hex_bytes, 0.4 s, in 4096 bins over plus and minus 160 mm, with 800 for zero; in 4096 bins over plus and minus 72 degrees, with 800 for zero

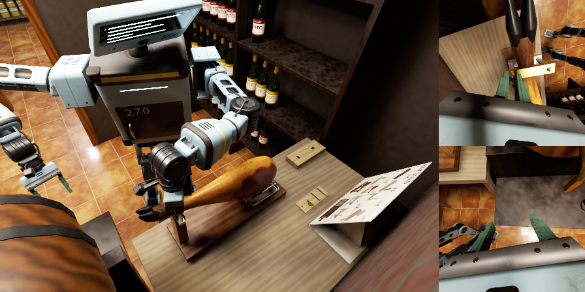R -595 767 503, 39 85 -35, -66 -1 -75, 75. L -117 636 382, 0 100 0, -12 0 99, 13. Base. Camera 942, 1 70 71, 100 -1 0

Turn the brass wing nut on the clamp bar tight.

80080080080080080051C80B7FC7FF7FB7F5801978800800800
